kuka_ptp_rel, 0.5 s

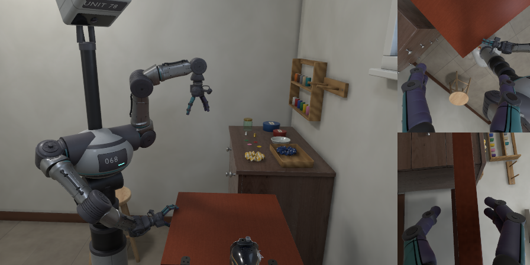R joints 57 -11 44 73 -76 50 -30, 211 204 749, 21 98 0, 0 0 100, 53, tips 0 -34 96, 8 30 97, -8 30 97. L joints 165 -15 -63 86 21 -100 32, 215 320 1163, 0 0 -100, 0 -100 0, 83, tips 0 50 96, 8 -49 97, -8 -49 97. Torso joints 265. Camera 1075 -451 1410, -71 64 -28, 67 74 0

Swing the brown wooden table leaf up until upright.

R: PTP_REL {A1 -1.41, A2 -3.91, A3 0.17, A4 -5.67, A5 0.15, A6 -1.56, A7 2.16}
R: GRIP(43.1)
R: SET_thumb({thumb_x 0.0, thumb_y 4.9, thumb_z 0.0})
R: SET_index({index_x 0.0, index_y -1.3, index_z 0.0})
R: SET_middle({middle_x 0.0, middle_y -1.3, middle_z 0.0})
